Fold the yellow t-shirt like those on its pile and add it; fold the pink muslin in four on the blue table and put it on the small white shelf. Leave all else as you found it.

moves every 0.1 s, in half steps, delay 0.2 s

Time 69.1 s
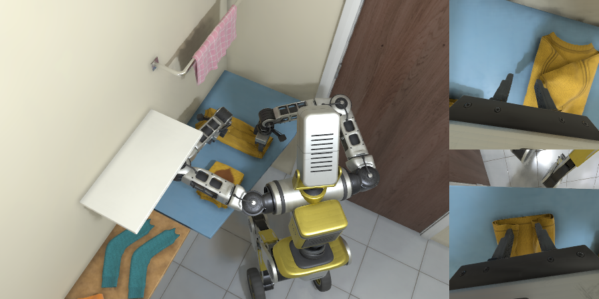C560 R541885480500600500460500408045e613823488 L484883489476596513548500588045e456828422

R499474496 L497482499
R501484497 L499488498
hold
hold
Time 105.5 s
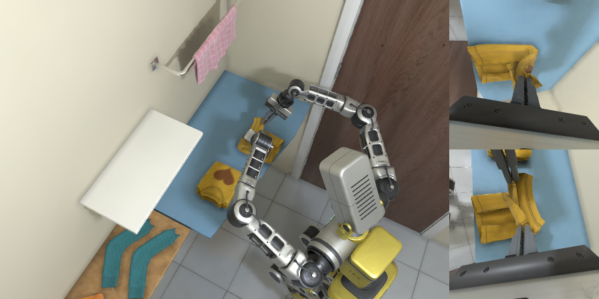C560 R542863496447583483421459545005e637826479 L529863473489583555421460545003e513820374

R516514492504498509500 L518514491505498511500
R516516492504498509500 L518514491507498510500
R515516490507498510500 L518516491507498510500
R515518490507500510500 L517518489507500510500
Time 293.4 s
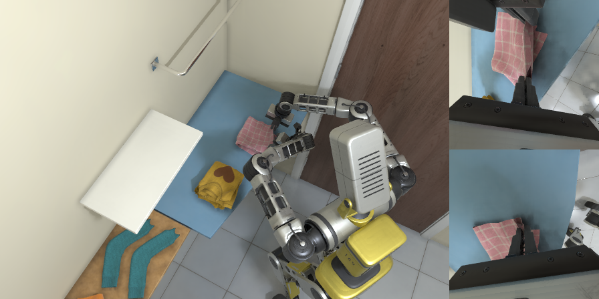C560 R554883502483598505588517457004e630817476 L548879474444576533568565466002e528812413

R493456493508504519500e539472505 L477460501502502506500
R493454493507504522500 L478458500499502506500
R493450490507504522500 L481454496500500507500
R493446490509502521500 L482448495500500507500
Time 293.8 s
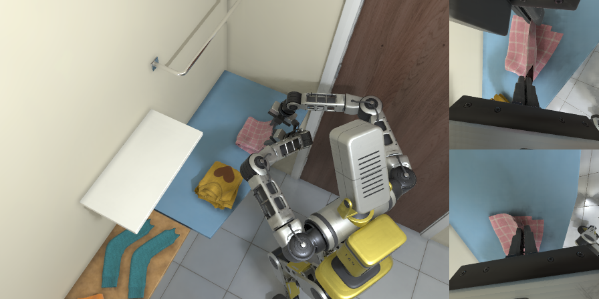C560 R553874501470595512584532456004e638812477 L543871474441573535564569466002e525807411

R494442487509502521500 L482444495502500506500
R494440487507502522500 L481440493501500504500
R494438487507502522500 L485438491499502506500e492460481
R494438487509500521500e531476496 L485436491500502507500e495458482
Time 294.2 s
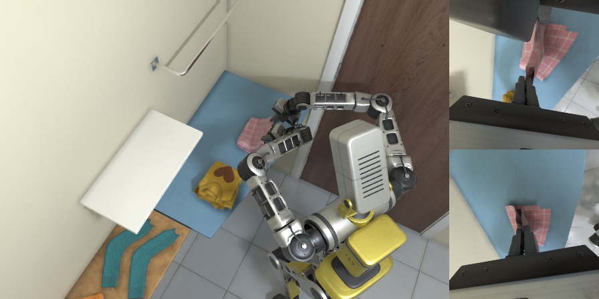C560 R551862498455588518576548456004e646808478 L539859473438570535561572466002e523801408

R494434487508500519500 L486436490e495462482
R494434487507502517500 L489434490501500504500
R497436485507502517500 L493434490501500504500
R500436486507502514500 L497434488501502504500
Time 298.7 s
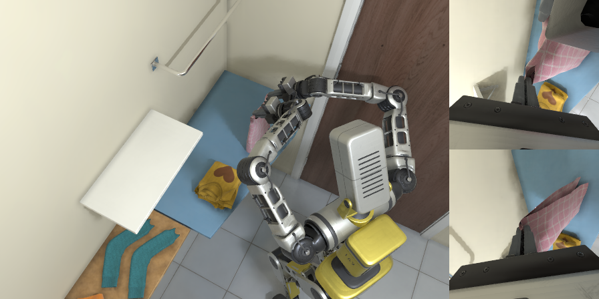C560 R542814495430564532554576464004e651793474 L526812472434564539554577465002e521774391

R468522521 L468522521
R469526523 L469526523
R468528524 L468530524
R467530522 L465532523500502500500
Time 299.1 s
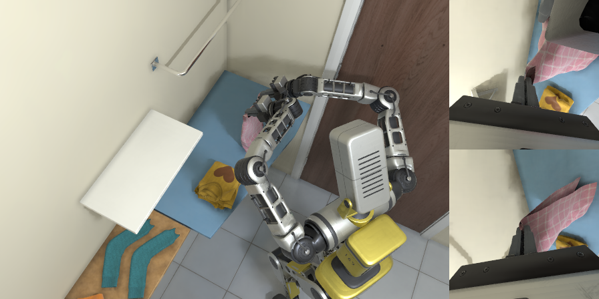C560 R535819499430564532554576464004e644795475 L520816476434564539554577465002e519777393

R467534522 L464534521499502498500
R467538522500500500500 L467538522499500498500
R469540523499500498500 L471540521499500498500
R472544519 L473544518
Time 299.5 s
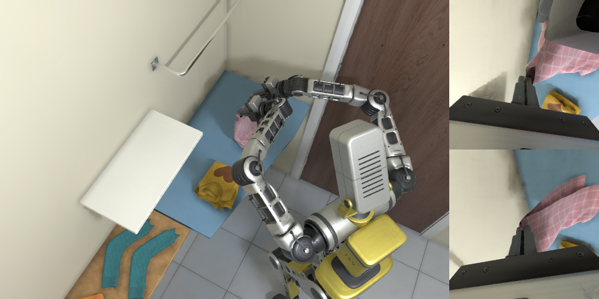C560 R528825504430564532554576464004e637799475 L512823481435565539554576464002e517782395

R475546516 L475546516e497522509
R478550514499500498500e475520495 L477548515499500498500
R481550515 L481550515
R485550510 L485550510
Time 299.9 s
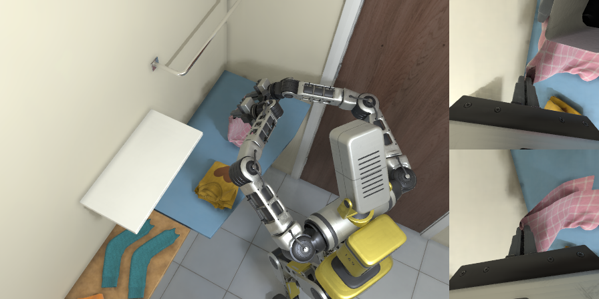C560 R522833508431565531555575464004e630805474 L507830485435565539554576464002e516787397

R492550505499500498500 L493550504499500498500
R503544498498500497500 L505544497
R513538491497500495500 L517540489
R525536484495502492500 L527538480499500498500
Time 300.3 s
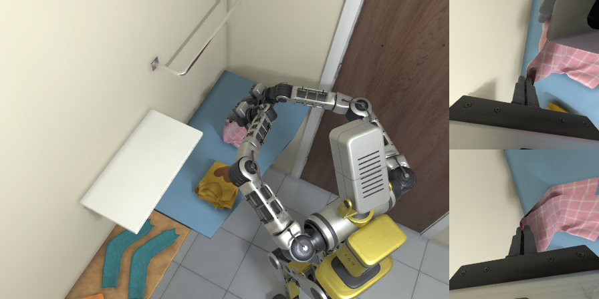C560 R519844510432566531556575463004e625810473 L503841488436566538555575463002e515793400

R532534479493502490500 L534536475
R534534475493500490500 L538536475499500498500e500502500
R537536476492500488500 L538538475498500497500e505500504
R538536475491500487500 L542536473
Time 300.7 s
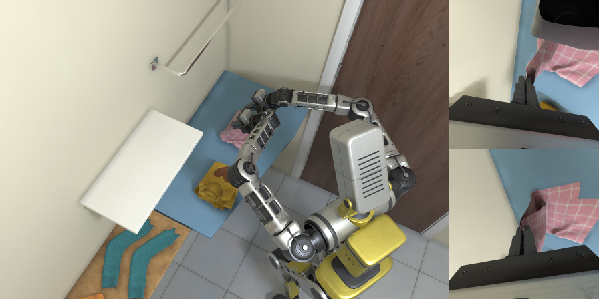C560 R523854507436571529559570460004e629812475 L508851484437568538556574462002e514795400

R542534473491502482500e517490503 L543534471498500497500
R542536470491502479500 L545534470497500495500
R541534471491502479500 L545536470497500495500
R540538474490502481500 L542536473497500495500
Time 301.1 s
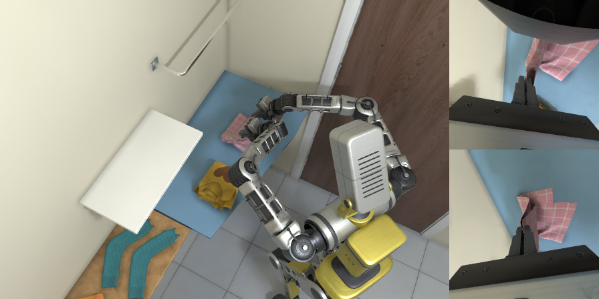C560 R530860503442577525565563457004e633811476 L516858479438569537557572462002e514796401

R537538476490502481500 L537536476497500495500
R535540477490502481500 L532538476
R531540477490500481500 L531540477498500497500
R530540480490500481500 L530538480495500496500
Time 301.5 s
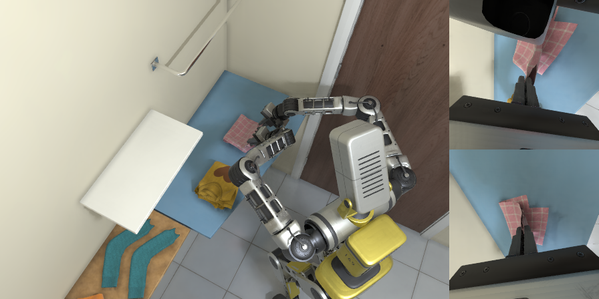C560 R540869496456588520573548451004e635811477 L526866472441572536560569460002e515798402

R526538481491500482500 L527536482
R522534486493502483500 L523532485498500497500
R518530488492502484500 L520530487498500497500e507510507
R515526490493500486500e485502495 L518526491499500496500e507508507
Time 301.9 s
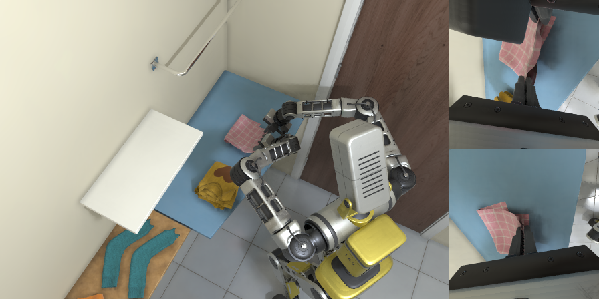C560 R546876492467593514578535448004e634813477 L532873468442574534562567459002e517802405

R514524493494500487500 L517522493499502496500
R511520495494500487500 L514520493498502494500
R510520493493500490500 L512518492
R509516496495500492500 L510516493499502496500
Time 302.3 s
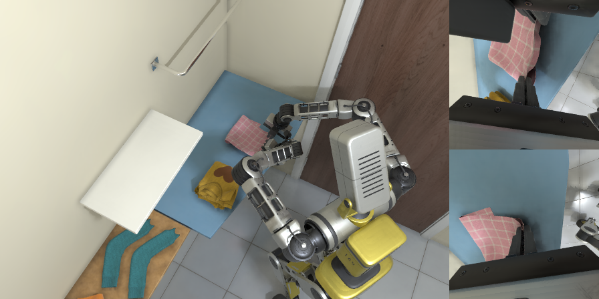C560 R550883490479597509581522446004e631814476 L536880466445576534563565458002e518805406

R508516497496500491500 L509514496
R503514498496500491500 L508512497499502496500
R503512498496500493500 L506510498
hold
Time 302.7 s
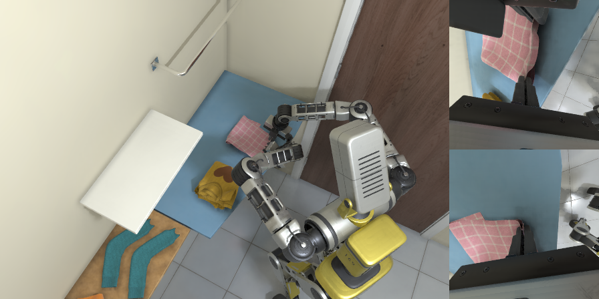C560 R552887489485599505582515445004e629817475 L538883464447578534565563457002e518807406

hold
hold
hold
R505502497499502496506 L500500500
R510504493499504491516
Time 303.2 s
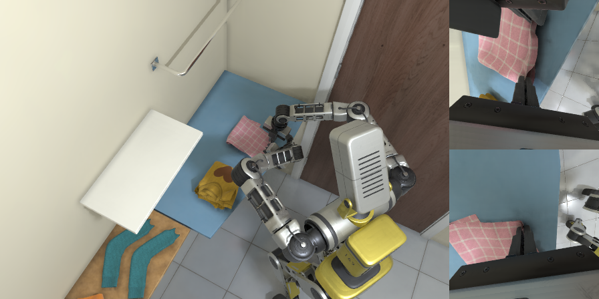C560 R552888489489599503583511445004e628817475 L539885464449579534565562456002e517808406

R512504492498504489500
R512502492496502491511
R512500492496500493500
R512500492495500496510
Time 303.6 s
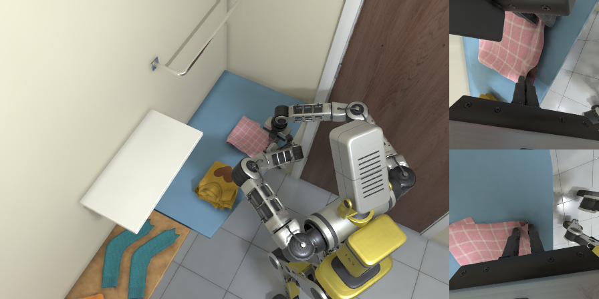C560 R554889487495600502582505443030e626817474 L539885464449579534565562456002e517808406

R510500493495500496500
R508500495498500497508
R504500495
hold
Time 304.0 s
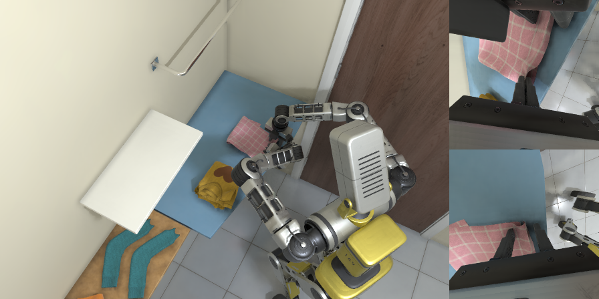C560 R556889486498600499582501443041e627817475 L540885464449579534565562456002e517808406

hold
R500498500499502498494
R498494501499502498484
R497494502500502500500
R497496502
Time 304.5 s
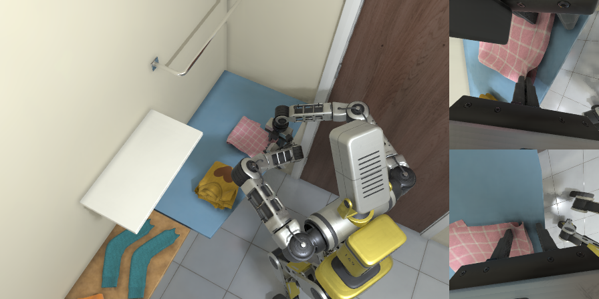C560 R557888485499600499582500443047e627817475 L539885464449579534565562456002e517808406

hold
R498500501
R500500500500500500490
hold
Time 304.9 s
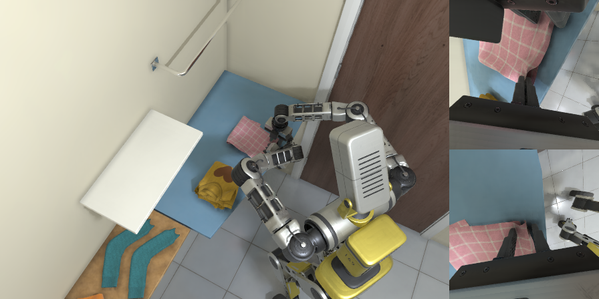C560 R556888486499600499581500442033e626817474 L539885464449579534565562456002e517808406

R500500500500500500490
hold
hold
hold
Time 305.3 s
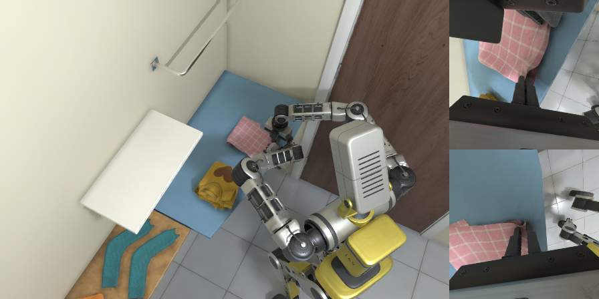C560 R556888486499600499581500442013e626817474 L539885464449579534565562456002e517808406

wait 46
R500500500500500500494
hold
R500498500
hold
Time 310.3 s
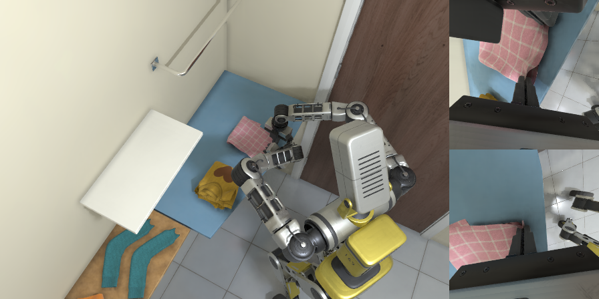C560 R556888486499600499581500442004e626817474 L539885464449579534565562456002e517808406

R500500500500500500495
hold
hold
hold
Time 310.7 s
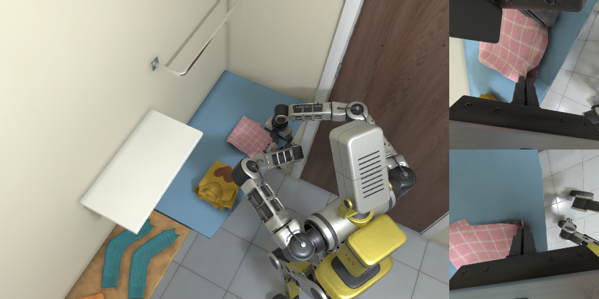C560 R556888486499600499581500442003e626817474 L539885464449579534565562456002e517808406

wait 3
R497496502
R492494505
R487494509
R486498512
R484498513
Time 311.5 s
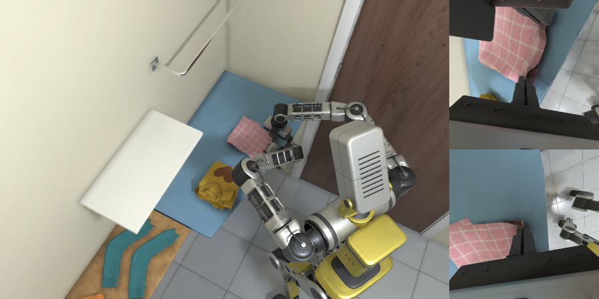C560 R555887487499600499581500442003e625817474 L539885464449579534565562456002e517808406

R483500511
R483502511
R486502512
R489502509
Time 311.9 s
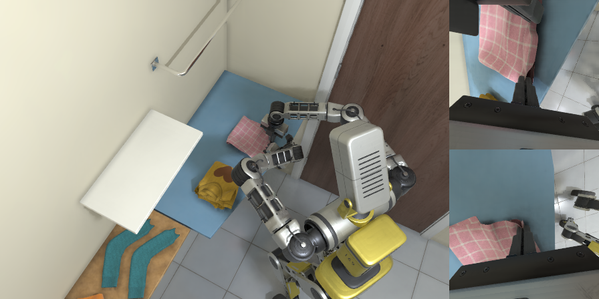C560 R552886489499600498581500442003e621818472 L539885464449579534565562456002e517808406

R492502505
hold
hold
hold
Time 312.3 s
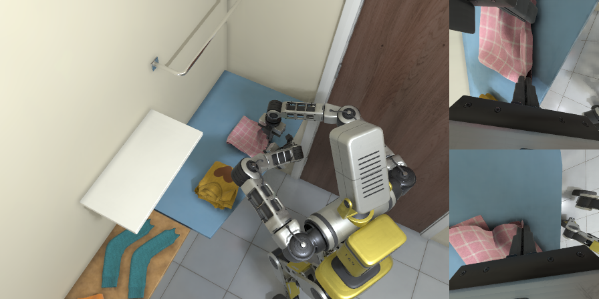C560 R549887491499600498581500442003e618819471 L539885464449579534565562456002e517808406

R501494502
R501486502
R498482501
R498482501e499484498
R500484500
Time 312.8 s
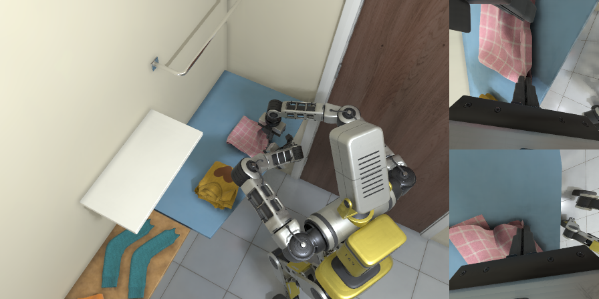C560 R550886491499600499581500442003e618818471 L539885464449579534565562456002e517808406

R500486500
hold
hold
R501500502
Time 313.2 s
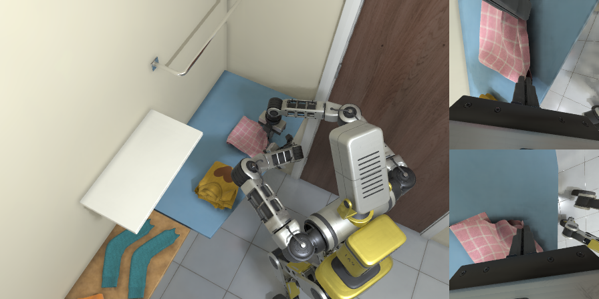C560 R549882490499600499581500442003e618816471 L539885464449579534565562456002e517808406

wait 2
R506506498
R513510494
R517514489
R520516487
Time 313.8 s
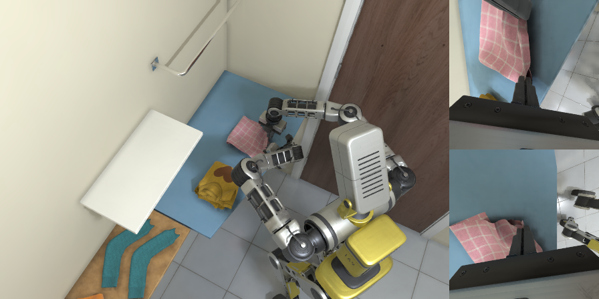C560 R550883490499600499581500442003e619816471 L539885464449579534565562456002e517808406

R521516484
R519514485
R516512487
R513510491500500500518
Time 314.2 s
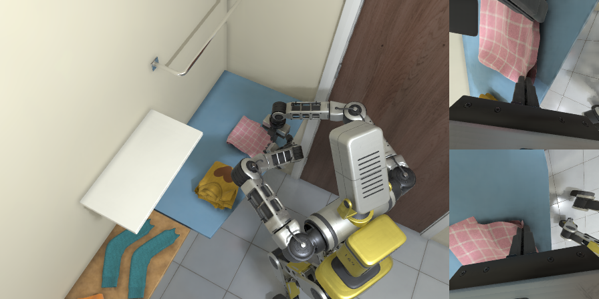C560 R554886487499600499581500442003e623816473 L539885464449579534565562456002e517808406

hold
hold
hold
R500500500500500500522
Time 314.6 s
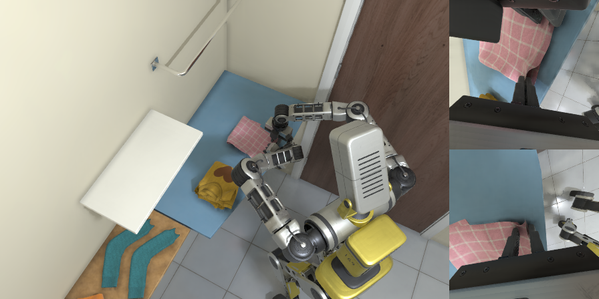C560 R556887486499600499581500442021e626816474 L539885464449579534565562456002e517808406

hold
R500498500
hold
hold
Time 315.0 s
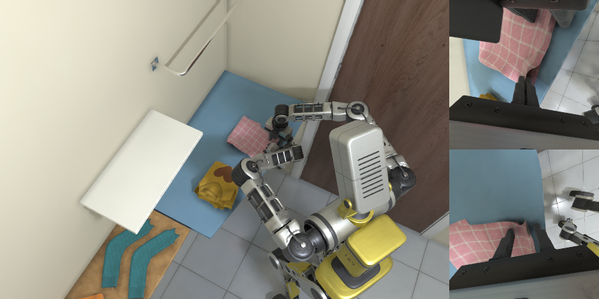C560 R556887486499600499581500442043e626817474 L539885464449579534565562456002e517808406

hold
R501492502500494500496
R504482502503490501490
R509480499503492501500
R511484495501496502495
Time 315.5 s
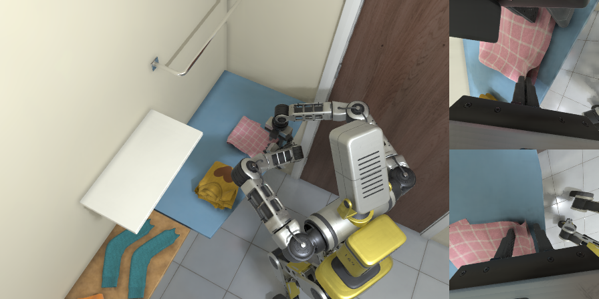C560 R556887486499600499582500443039e627816474 L539885464449579534565562456002e517808406

R512492492
R512500492
R508512495
R505518497e498504501
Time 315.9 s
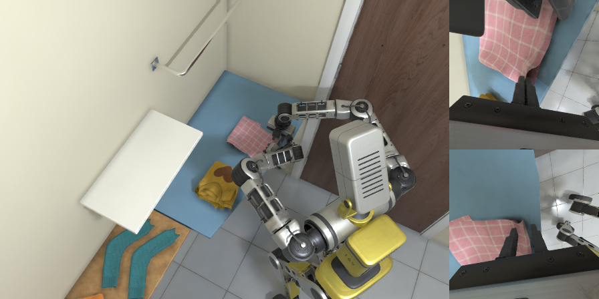C560 R559883485498600500584502446028e630814475 L539885464449579534565562456002e517808406

R503520498e500502500
R502518499
R503518498
R502516499
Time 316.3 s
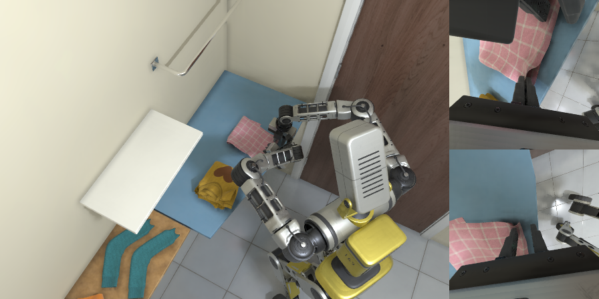C560 R560886484498600500584502446028e631814476 L539885464449579534565562456002e517808406

hold
hold
hold
hold
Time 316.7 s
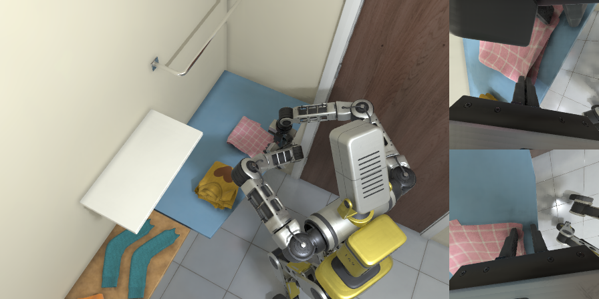C560 R560889484498600500584502446027e631816476 L540885464449579534565562456002e517808406

R497506502500500500494
R493506504500500500488
R493506504
R495506503500500500495
R495506503
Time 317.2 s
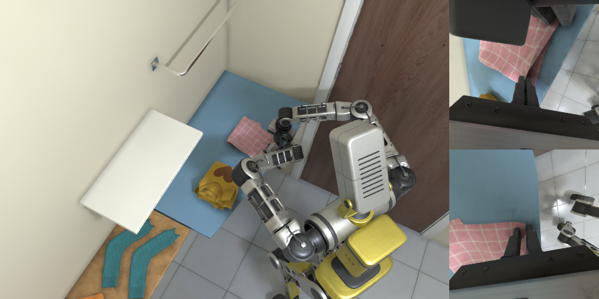C560 R559889485497600501584503446015e630816476 L540885464449579534565562456002e517808406

R495506503500500500496
R495506503
R497506502499500498504
hold
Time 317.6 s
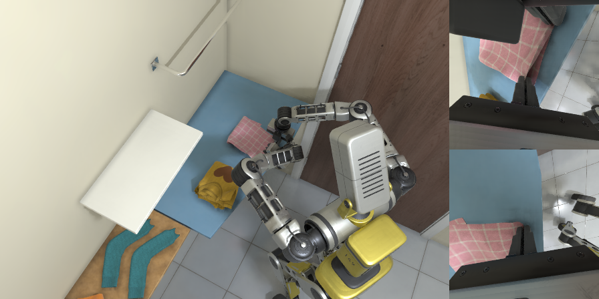C560 R558889485497600501584503446004e629816475 L540885464449579534565562456002e517808406

hold
hold
R500506500500500500495
hold
hold
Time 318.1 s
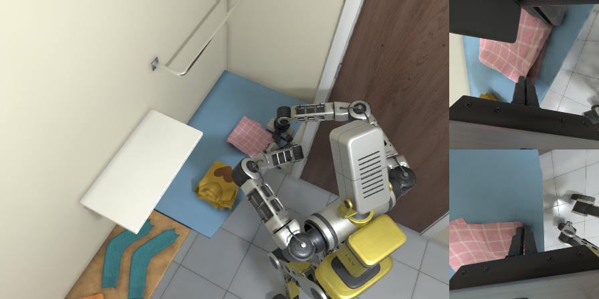C560 R558889486497600501584503446005e629816475 L540885464449579534565562456002e517808406

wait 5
R500498500
R498488501
R495480503
R493476504
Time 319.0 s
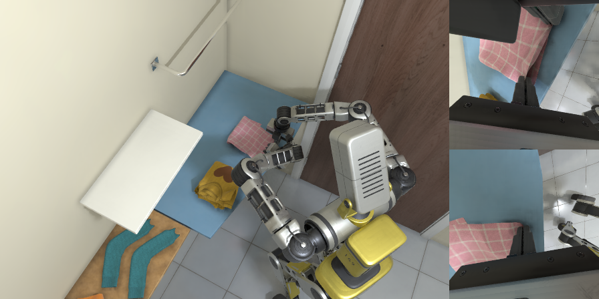C560 R558888486497600501584503446001e629816475 L539885464449579534565562456002e517808406

R493478504
R493480504
R495486503
hold
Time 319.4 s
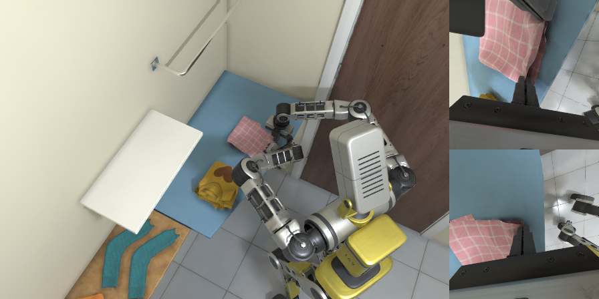C560 R557884486497600501584503446001e628815475 L539885464449579534565562456002e517808406

hold
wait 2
R495504503
R490508507499500498500
R490512507498500497500
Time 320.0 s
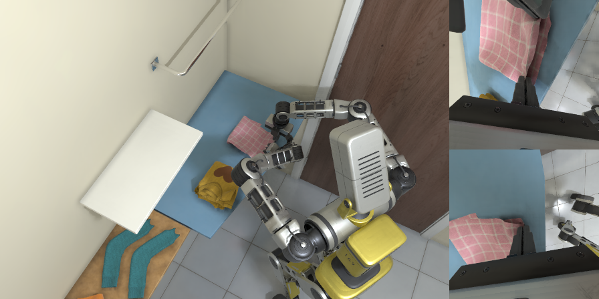C560 R556882487497600501584503446001e627814475 L539885464449579534565562456002e517808406

R492514505497500495500
R497518502496500493500
R500518500493500490500
R502518499493500490500
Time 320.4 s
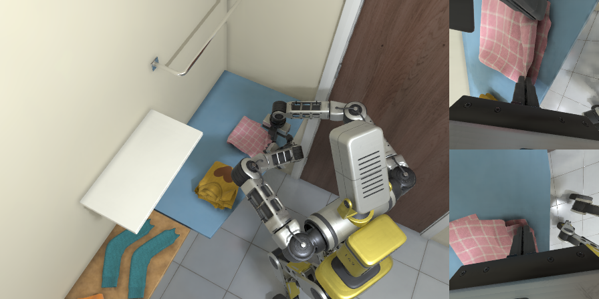C560 R554885488500600499584499446001e624816473 L539885464449579534565562456002e517808406

R503516498495500492514
R505510497496500493508
R509504496
R508504495503500501507
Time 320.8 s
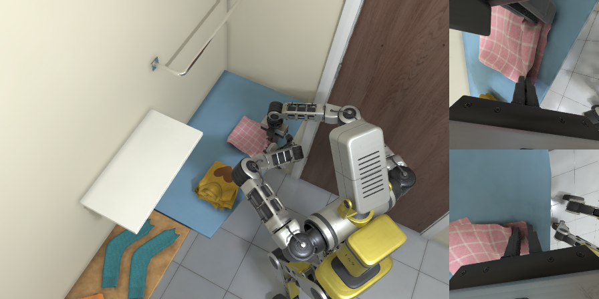C560 R554888488507600494584491446013e619819471 L539885464449579534565562456002e517808406

R509504496505500504514e521488510 Le500500500
R508506497507500510500e530486514
R503506498507500514500
R503506498507500514500
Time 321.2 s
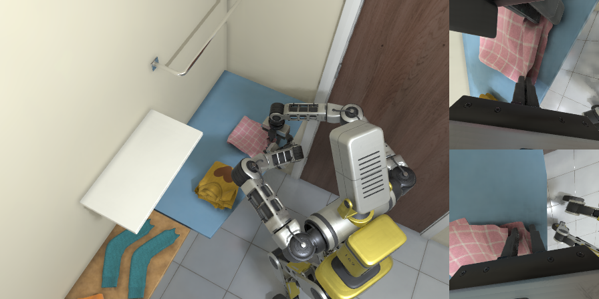C560 R556888487505600496584494446023e621818472 L540885464449579534565562456002e517808406

R502506499508500512500
hold
hold
hold
